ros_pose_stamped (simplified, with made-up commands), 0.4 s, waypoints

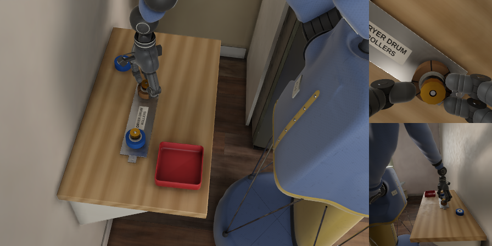R 605 -63 53, 0 0 -100, 55 -84 0, 33, tips 0 -28 159, 15 27 160, -15 27 160. Base. Camera 436 722 968, 3 -59 -81, -99 -13 6
pose: {position: {x: 0.6053, y: -0.0631, z: 0.0525}, orientation: {x: -0.958, y: -0.286, z: 0.001, w: 0.000}}
gripper: {position: 0.0330}
thumb: {thumb_x: 0.0000, thumb_y: -0.0285, thumb_z: 0.1586}
index: {index_x: 0.0152, index_y: 0.0268, index_z: 0.1596}
middle: {middle_x: -0.0152, middle_y: 0.0273, middle_z: 0.1598}
base: {forward: 0.0000, left: 0.0000, turn_left: 0.000}

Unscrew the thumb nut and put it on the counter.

pose: {position: {x: 0.6070, y: -0.0641, z: 0.0525}, orientation: {x: -0.995, y: 0.103, z: 0.001, w: 0.000}}
gripper: {position: 0.0332}
thumb: {thumb_x: 0.0000, thumb_y: -0.0284, thumb_z: 0.1586}
index: {index_x: 0.0152, index_y: 0.0267, index_z: 0.1595}
middle: {middle_x: -0.0152, middle_y: 0.0280, middle_z: 0.1597}
